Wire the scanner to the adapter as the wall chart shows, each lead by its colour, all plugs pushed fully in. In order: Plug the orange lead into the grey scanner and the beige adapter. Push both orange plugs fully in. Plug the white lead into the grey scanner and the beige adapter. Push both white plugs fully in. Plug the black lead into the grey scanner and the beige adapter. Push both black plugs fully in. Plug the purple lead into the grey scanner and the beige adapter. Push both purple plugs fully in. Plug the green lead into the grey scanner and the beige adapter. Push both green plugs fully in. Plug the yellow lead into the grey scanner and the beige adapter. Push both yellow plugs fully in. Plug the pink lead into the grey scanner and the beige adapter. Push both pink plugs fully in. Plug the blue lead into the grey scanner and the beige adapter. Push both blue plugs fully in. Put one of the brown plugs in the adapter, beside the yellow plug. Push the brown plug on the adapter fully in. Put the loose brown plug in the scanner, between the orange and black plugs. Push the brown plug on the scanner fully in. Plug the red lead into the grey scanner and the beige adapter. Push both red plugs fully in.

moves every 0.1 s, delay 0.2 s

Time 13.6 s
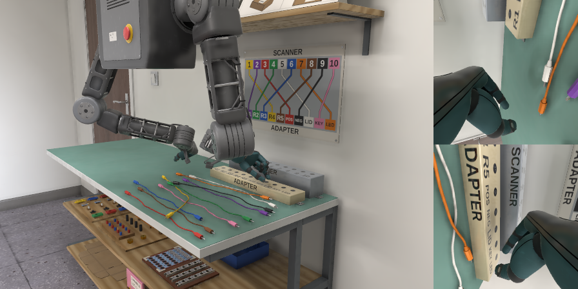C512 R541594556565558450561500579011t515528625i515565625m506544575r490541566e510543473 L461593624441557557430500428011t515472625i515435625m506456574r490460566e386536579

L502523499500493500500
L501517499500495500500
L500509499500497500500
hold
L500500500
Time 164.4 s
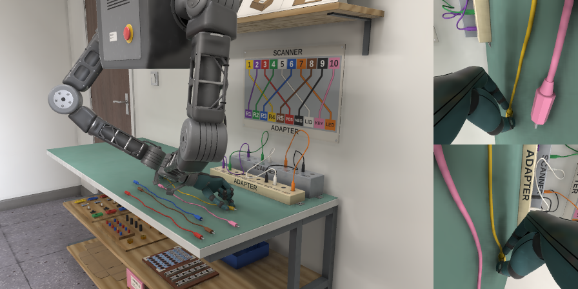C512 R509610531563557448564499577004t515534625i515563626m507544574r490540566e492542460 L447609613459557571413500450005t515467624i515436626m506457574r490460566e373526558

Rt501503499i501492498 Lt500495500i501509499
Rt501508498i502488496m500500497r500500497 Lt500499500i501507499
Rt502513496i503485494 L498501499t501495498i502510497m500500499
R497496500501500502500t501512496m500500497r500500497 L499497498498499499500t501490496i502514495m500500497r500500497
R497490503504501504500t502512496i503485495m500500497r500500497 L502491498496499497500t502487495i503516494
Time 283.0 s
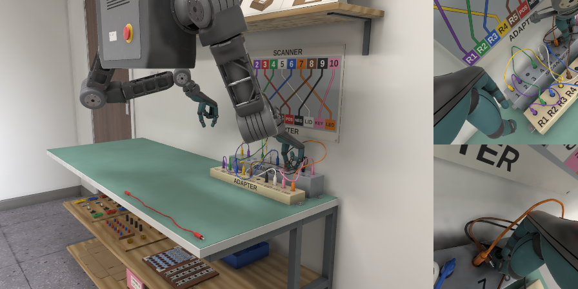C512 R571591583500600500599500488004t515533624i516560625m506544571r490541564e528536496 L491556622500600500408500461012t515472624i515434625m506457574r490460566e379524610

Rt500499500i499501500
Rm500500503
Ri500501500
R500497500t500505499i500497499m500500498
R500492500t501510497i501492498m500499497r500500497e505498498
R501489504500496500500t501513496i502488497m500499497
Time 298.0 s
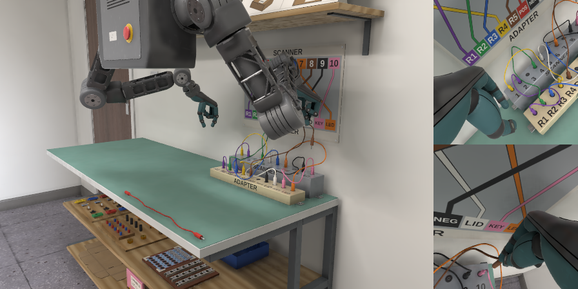C512 R578547572500600500599500513000t508546624i518547624m506545563r490543556e541531483 L491556622500600500408500461012t515472624i515434625m506457574r490460566e379524610

R480498493500489500500e500500484
R485499495500491500500e501499488
R490500497500495500500e500499493
hold
R499499500500499501500
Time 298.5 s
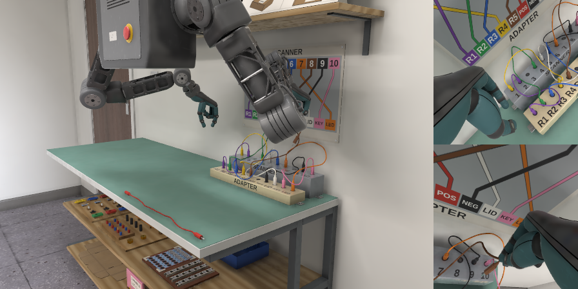C512 R569546569500600500595500530000t508546624i518547624m506545563r490543556e541532476 L491556622500600500408500461012t515472624i515434625m506457574r490460566e379524610

hold
R501500500500500500500
hold
R500500500
hold
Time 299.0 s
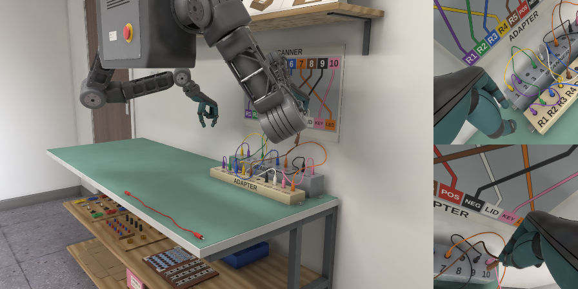C512 R568546569500600500595500531000t508546624i518547624m506545563r490543556e541532476 L491556622500600500408500461012t515472624i515434625m506457574r490460566e379524609

R497501497
R492502493
R484505486
R476508479
R471510473
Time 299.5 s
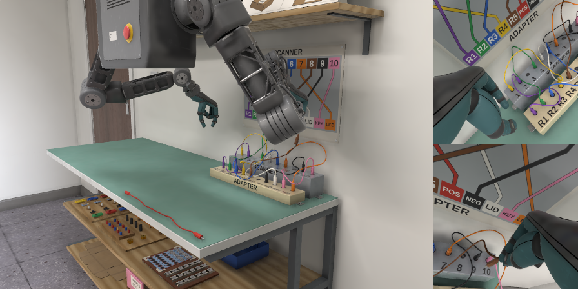C512 R566547567500600500595500531000t508546624i518547624m506545563r490543556e540532474 L491556622500600500408500461012t515472624i515434625m506457574r490460566e379524609

R468510471
R468511471e487500469
R468512471499500500500e488497468
R469515471e487495467
R471518472e486494467
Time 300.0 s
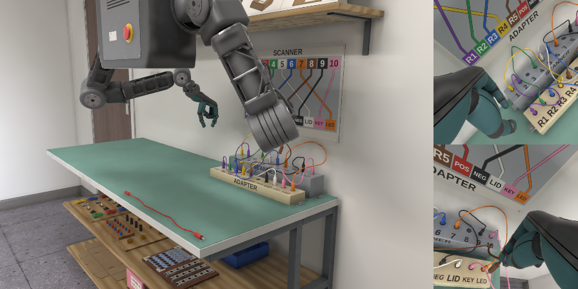C512 R550552552500600500595500531000t508546624i518547624m506545563r490543556e533534459 L491556622500600500408500461012t515472624i515434625m506457574r490460566e379524609

R472522472e486492466
R473524473e487489467
R474525473e489487469
R475525473
R474525473
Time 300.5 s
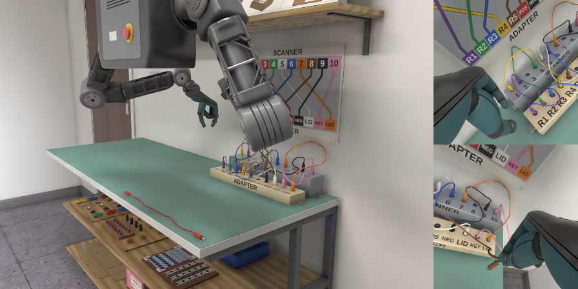C512 R533564535500600500595500531000t508546624i518547624m506545563r490543556e525528438 L491556622500600500408500461012t515472624i515434625m506457574r490460566e379524609

R474525473
R476525475
R479524478
R483522482
R487521487e498495494
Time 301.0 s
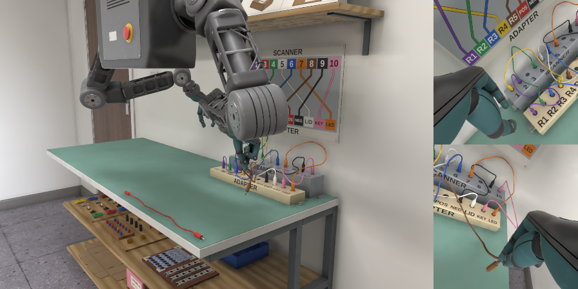C512 R521576523500600500595500532000t508546624i518547624m506545563r490543556e520522427 L491556622500600500408500461012t515472624i515434625m506457574r490460566e379524610

R491520491500501500500
R493520493
R492519496
R492517499
R492515503
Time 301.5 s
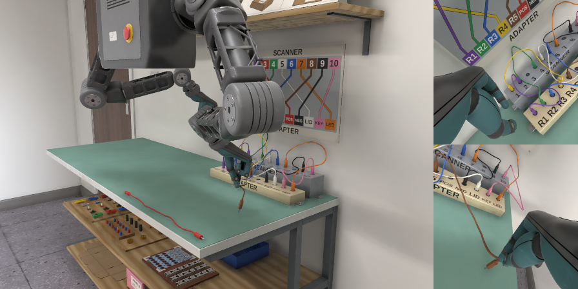C512 R514588517500600500595500531000t508546624i518547624m506545563r490543556e518519423 L491556622500600500408500461012t515472624i515434625m506457574r490460566e379524610

R491514506
R490513508
R490513509
R491512509
R491512508
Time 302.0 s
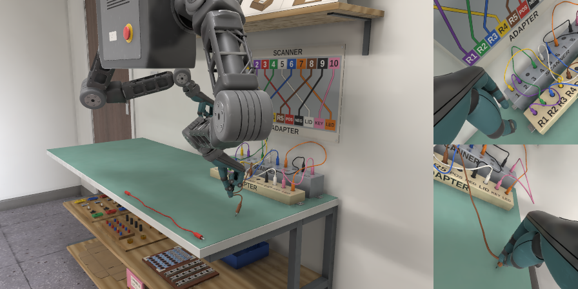C512 R509595519500600500595500531000t508546624i518547624m506545563r490543556e513523426 L491556622500600500408500461012t515472624i515434625m506457574r490460566e379524610

R490513508
R490513509
R490511510e495508511
R490511510
R490510509
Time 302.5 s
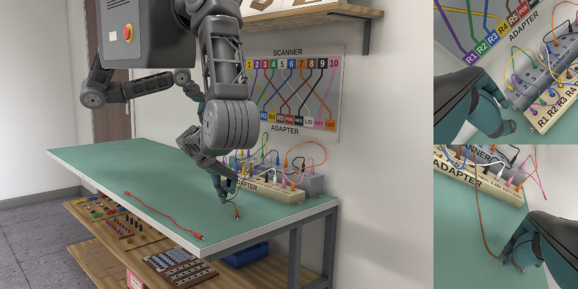C512 R504602524500600500595500531000t508546624i518547624m506545563r490543556e507529431 L491556622500600500408500461012t515472624i515434625m506457574r490460566e379524610

R489510508
R491508507
R494505506
R497503503
hold
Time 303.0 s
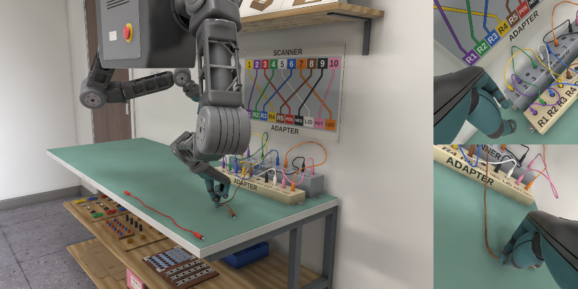C512 R499607529500600500595500531000t508546624i518547624m506545563r490543556e503533437 L491556622500600500408500461012t515472624i515434625m506457574r490460566e379524609

hold
hold
hold
hold
hold
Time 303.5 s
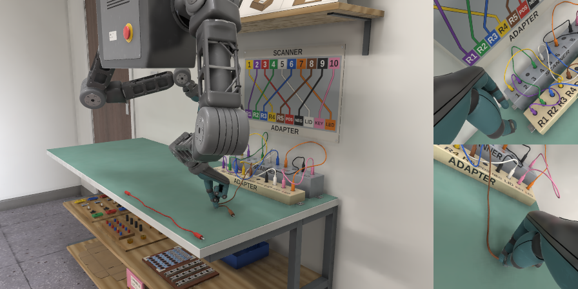C512 R499608529500600500595500531000t508546624i518547624m506545563r490543556e503533438 L491556622500600500408500461012t515472624i515434625m506457574r490460566e379524609

Rt507504499i500498499m500500502r500499502
Rt507491501i498510501m500498507r500499505
Rt507483501i497518501m500498509r501497508
Rt508482501i497522501m500500506r500498507
Rt509483500i498521501m500500505r500499505
Rt502493500i499507501m500500502
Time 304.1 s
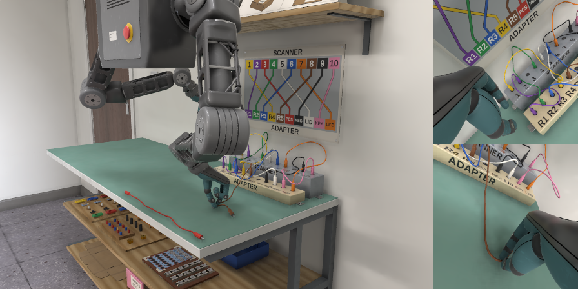C512 R499608529500600500595500531005t514532624i516561625m506544572r490540564e503533438 L491556622500600500408500461012t515472624i515434625m506457574r490460566e379524609

Rt500499500i500500501m500500502
Rt499502500i500497500
hold
Ri500498500
Rt499501500
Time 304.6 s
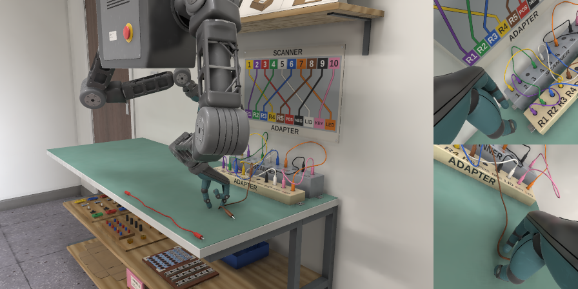C512 R499608529500600500595500531013t516527624i515567625m506544574r490540566e503533438 L491556622500600500408500461012t515472624i515434625m506457574r490460566e379524609

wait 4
R500499500
R500496500
R500491500
R500485500499500500500
R501481499497499499500
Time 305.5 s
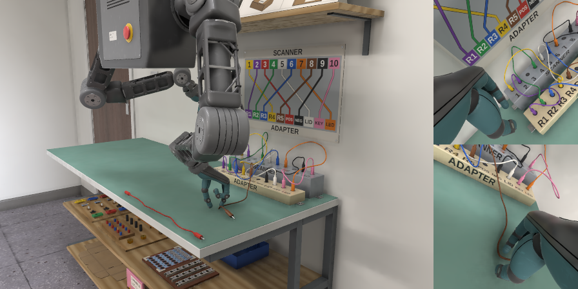C512 R499606529500600500595500531012t515528624i515566626m506544574r490540566e503533437 L491556622500600500408500461012t515472624i515434625m506457574r490460566e379524609

R503483499492498496500
R505487498486496494500
R507491499482495492500
R509494498478494490500e498513525
R510496498477494489500e494512526
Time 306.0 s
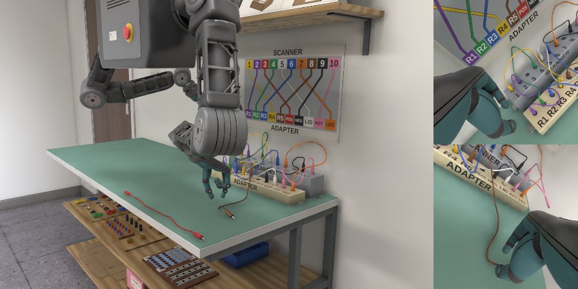C512 R500599528505599489594499534012t515528624i515566626m506544574r490540566e502534439 L491556622500600500408500461012t515472624i515434625m506457574r490460566e379524609

R510496498477494488500e483510522
R509497496476494489500e475507519
R508498496476494489500e474505517
R509498497478494490500e476503515
R508498497480494491500e480502513
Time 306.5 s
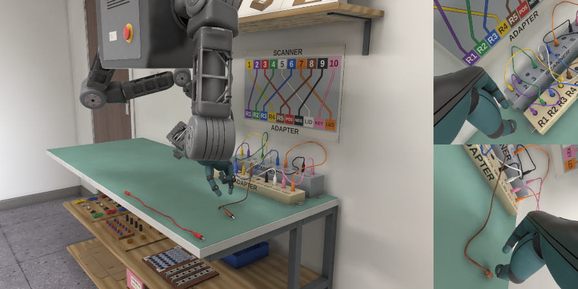C512 R506595525527583451589497545012t515528624i515566626m506544574r490540566e495539451 L491556622500600500408500461012t515472624i515434625m506457574r490460566e379524610

R506499496485496493500e489502509
R504500497490497495500
hold
hold
hold
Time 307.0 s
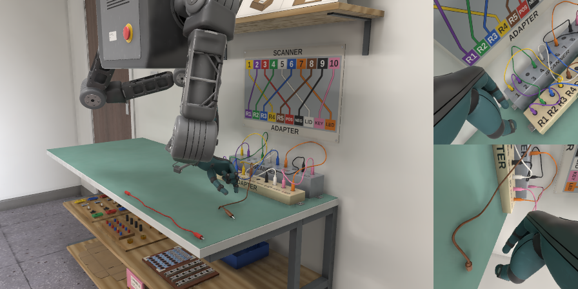C512 R510594523543558431585500553012t515528624i515566626m506544574r490540566e487541457 L491556622500600500408500461012t515472624i515434625m506457574r490460566e379524610

R499506495505498503500e495495486
R498513490511496507500e493489472
R496520484515494510500e501486462
R497522484517493511500
R498520489512495508500
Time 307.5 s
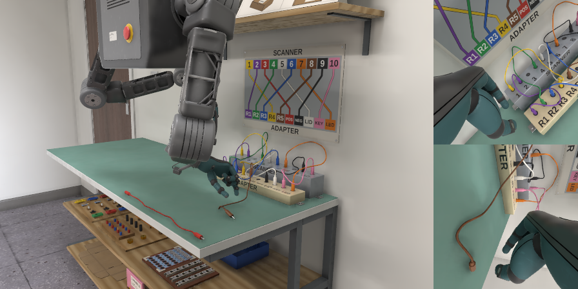C512 R510597521543565437583500556012t515528624i515566626m506544574r490540566e486539451 L491556622500600500408500461012t515472624i515434625m506457574r490460566e379524610

R499517494506497504500
R499514499502499502500
R500510500
R500506500
R500502500
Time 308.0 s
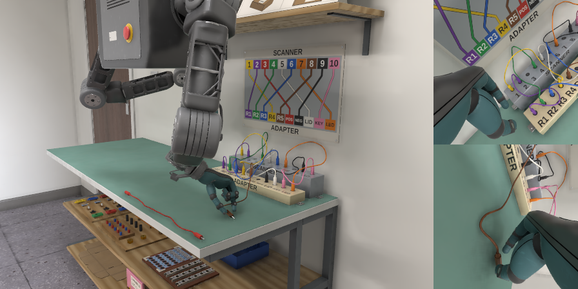C512 R509608517538579452578500562012t515528624i515566626m506544574r490540566e489535441 L491556622500600500408500461012t515472624i515434625m506457574r490460566e379524609

hold
hold
R500501500t500504501i500494500
R500502500
Rt500504500i501493500
Rt500506500i501493500
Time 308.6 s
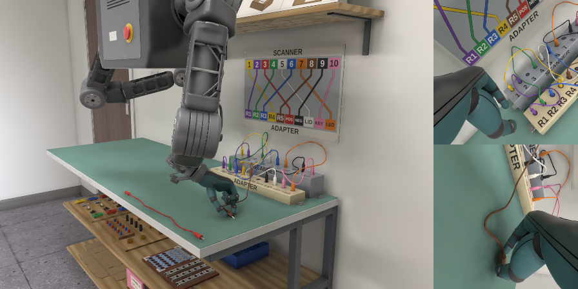C512 R509609517538579452578500562008t515530625i515563626m506544574r490540566e489535441 L491556622500600500408500461012t515472624i515434625m506457574r490460566e379524610

Rt500506500i501493500
Rt500506500i501491499
Rt500504498i501493497m500500499
Rt501508497i502489496m500500497r500500498
Rt501510496i502488495r500500497
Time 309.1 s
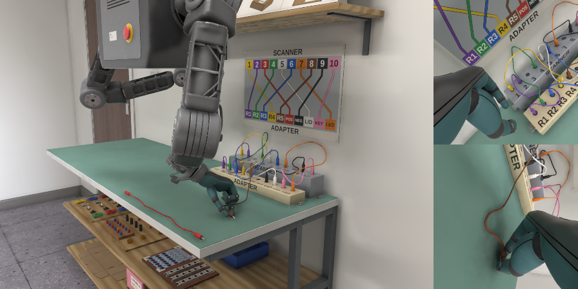C512 R509609517538579452578500562001t515534625i516558627m506544574r490540566e489535441 L491556622500600500408500461012t515472624i515434625m506457574r490460566e379524609

R499500500t502509497i502491497m500500497r500500497
R499496501502501500500t502510497i502489496m500500497r500500497
R500490504504502501500t501506498i501493498m500500497r500500497
R506482510507504502500m500500497r500500497
R513475517511507503500m500500497r500501498
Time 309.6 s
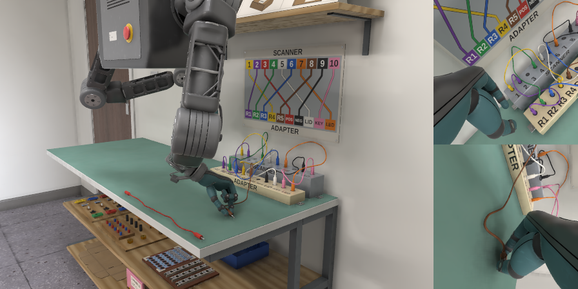C512 R508608517537580454579499562001t515535624i516556626m506544570r490540562e489535441 L491556622500600500408500461012t515472624i515434625m506457574r490460566e379524609

R521471523514508503500
R527470527515509503500
R531470530515509503500e509505509
R532470531515509503500e509507512
R533471530516509503500e507507514
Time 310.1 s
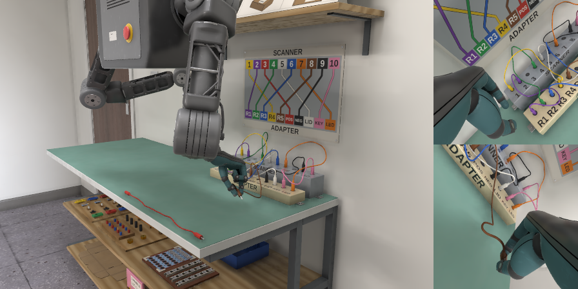C512 R518594529527591469587491549001t515534624i516556626m506544566r490541559e490535441 L491556622500600500408500461012t515472624i515434625m506457574r490460566e379524609

R532472530516509504500e506508516
R534476531517509504500
R535480532518510504500
R536484532519511504500
R536487533520512504500t501507498
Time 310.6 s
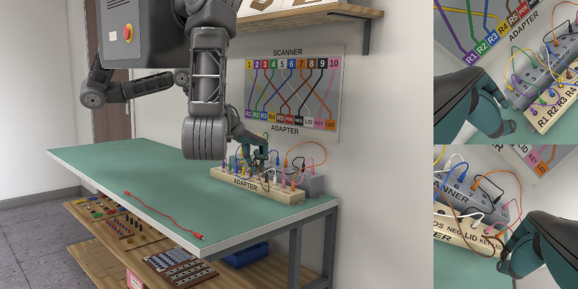C512 R538580548516599497595486527001t515534624i516556626m506544566r490541559e494540452 L491556622500600500408500461012t515472624i515434625m506457574r490460566e379524609

R537489534521512504500t501509498i501492497m500500499r500501499e510507526
R537490534521512504500t502510498i502490497m500500498r500501498e523505523
R538490533520512505500t502511497i502489496r500501498e532502521
R537491532520512505500t502512496i502488496m500501498r500501498e529501521
R533496530519511504500t502513496i502487495e522500520
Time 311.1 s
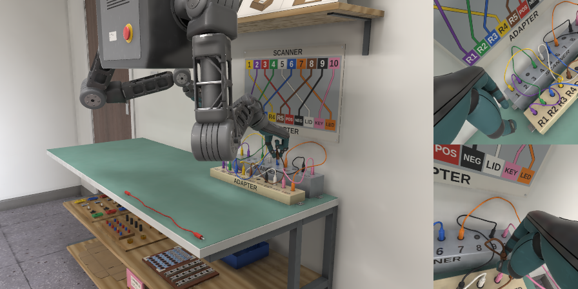C512 R555574566511596527599488502001t515535625i516556626m506544565r490542558e500543463 L491556622500600500408500461012t515472624i515434625m506457574r490460566e379524610

R528504527517510504500m500500498e520499517
R523515521513508503500m500500499r500500499e514499513
R518522515509506502500e512499509
R510521509506504501500e511498504
R506514505504502500500e510498501
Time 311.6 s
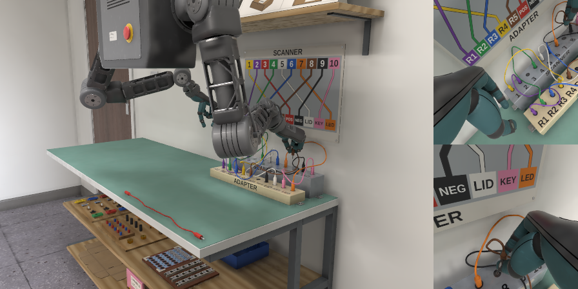C512 R571577581511584552598498482001t515535624i516556626m506545563r490543556e512543473 L491556622500600500408500461012t515472624i515434625m506457574r490460566e379524609

R503507502t501511496i501489496
Rt500507498i501491497
Rt500506499i501493498m500499501r500499501
Rm500499502r500499502
Rt501507498m500499502r500499502
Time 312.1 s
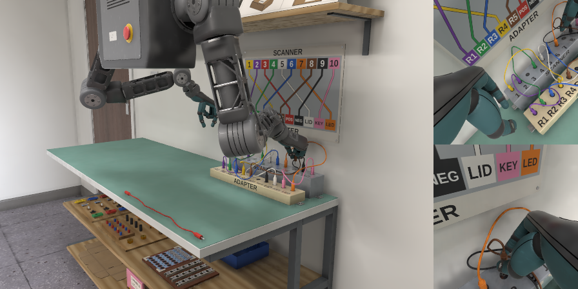C512 R573581583512582556598500479001t515534624i516556626m506545563r490543556e516542474 L491556622500600500408500461012t515472624i515434625m506457574r490460566e379524610

R500501500i501492498m500500502r500500502
R499504500
R499506500
R498508500
R499508501
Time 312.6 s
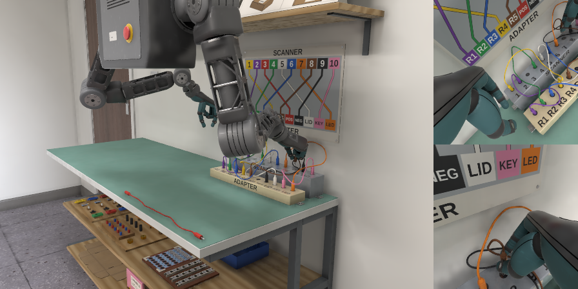C512 R573583583512582556598500479001t515534625i516556626m507544566r490542558e515542474 L491556622500600500408500461012t515472624i515434625m506457574r490460566e379524610

R499506501
R500505500t501508498i501491497
Rt501509498i502490497
R499503499t501511497i502489496m500500499r500500499
Rt501512497i502488496m500501498r500500498
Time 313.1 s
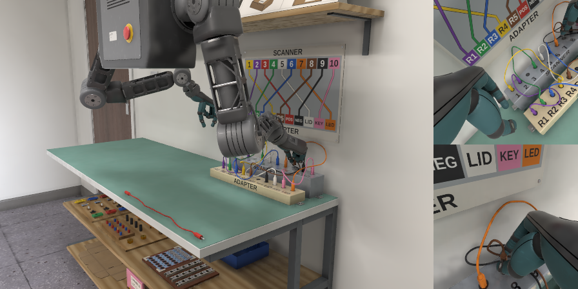C512 R573585584512582556598499480001t515534625i516556626m506544566r490542559e515542474 L491556622500600500408500461012t515472624i515434625m506457574r490460566e379524610

Rt502514496i502486495r500501498
Rt502515496i502485495m500501498
R500502499500501501500
R499502499500504501500t502515495r500500499e502499502
R499502499500507501500i503484494e503499504
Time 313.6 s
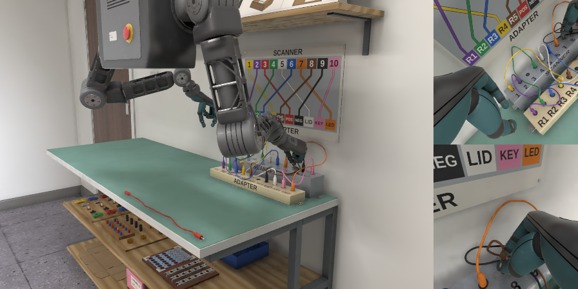C512 R573586584512582556598499479001t514534625i516555626m506545563r490543556e515542475 L491556622500600500408500461012t515472624i515434625m506457574r490460566e379524610

R499502499500509500500e504499506
R499501500500510500500e506499507
R499501500500509501500e506499508
R499501500500507501500
R499500500500505500500e501499504
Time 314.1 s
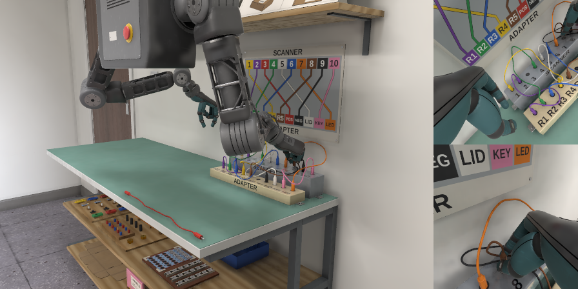C512 R573586583520582554594500466001t514534625i517555626m506545563r490543556e516542477 L491556622500600500408500461012t515472624i515434625m506457574r490460566e379524609

Rt502514496i502486495
R501500500t502511497i501490496
Rt501509498i500491497m500499501r500500501
Rm500499502r500499502
Rm500499503
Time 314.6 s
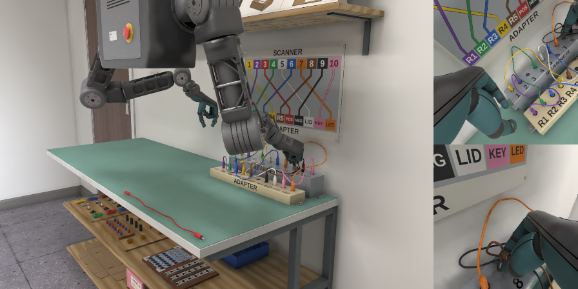C512 R573586583523582553592500461001t514534625i517555626m506545563r490543556e517542479 L491556622500600500408500461012t515472624i515434625m506457574r490460566e379524609

Rr500499502
R500500500
R501500502e506499500
Re510498500
hold
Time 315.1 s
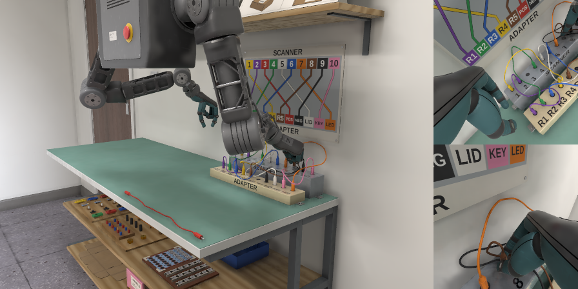C512 R572586583523582553592500461001t514534625i516556626m506544566r490542558e517541479 L491556622500600500408500461012t515472624i515434625m506457574r490460566e379524609

Re507498499
R499502500
R500503500
R500503500
hold
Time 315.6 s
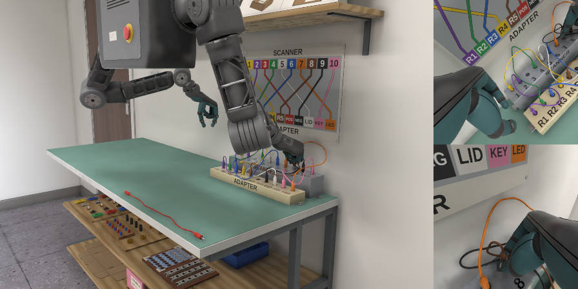C512 R573586584523582553592500461001t514534625i516556626m506544566r490542558e521541479 L491556622500600500408500461012t515472624i515434625m506457574r490460566e379524610

Ri502490497
Rt502511497i502489497
Rt502512496i502488496m500500499r500501499
Rt502514496i502486495m500501498r500501498
Rt502515495i503485494
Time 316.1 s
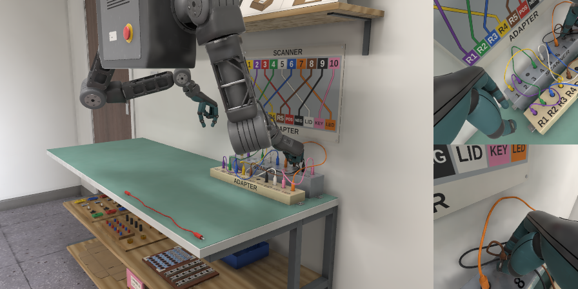C512 R573587584523582553592500461001t514534625i516556627m506544566r490542558e521541479 L491556622500600500408500461012t515472624i515434625m506457574r490460566e379524610

Rt502512497i502489496
Rt501511497
R500501500t501512497
Ri501488496
Ri501487496
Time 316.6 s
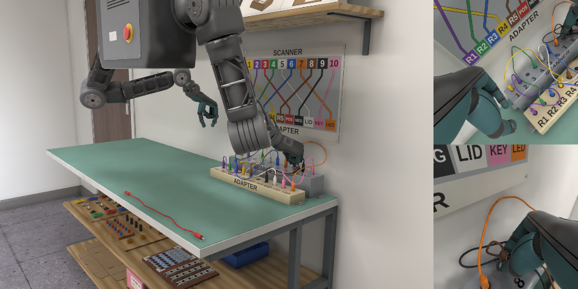C512 R573587584523582553592500461001t514534625i517555626m506545564r490543557e521541479 L491556622500600500408500461012t515472624i515434625m506457574r490460566e379524610

Rt502515496i502485495m500500499
Rt502516495i503483494
Rt502518494i503482493r500500499
Rt502520493i503480492
Rt502521492i503479491
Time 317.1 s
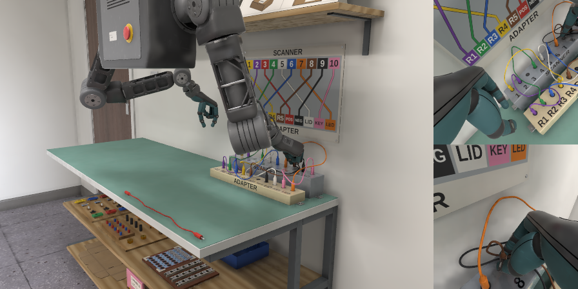C512 R573587584523582553592500461001t514534625i517555627m506545563r490543556e521541479 L491556622500600500408500461012t515472624i515434625m506457574r490460566e379524610

hold
hold
Rt502519493i501481492
R500501500500500499500t503521493i501479491
R500503500
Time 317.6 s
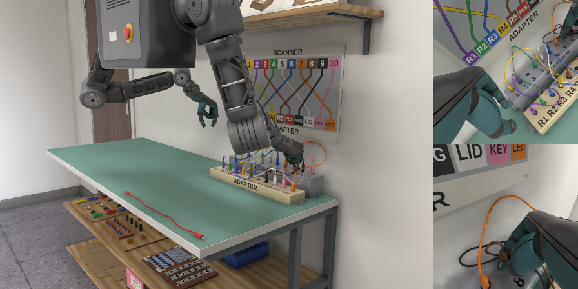C512 R572587584522582553592500461000t514535625i519554626m506545563r490543556e521541479 L491556622500600500408500461012t515472624i515434625m506457574r490460566e379524610

R501505500
R500506500
hold
R499503499
hold
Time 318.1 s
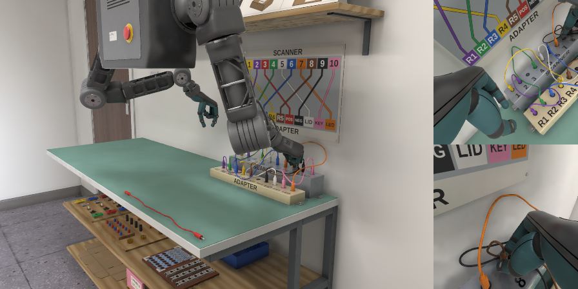C512 R573588584523581553592499461000t514534625i516554626m506545563r490543556e521541479 L491556622500600500408500461012t515472624i515434625m506457574r490460566e379524610

R500501499
R500500500
hold
hold
Rt502519493i503482493m500500501r500500501
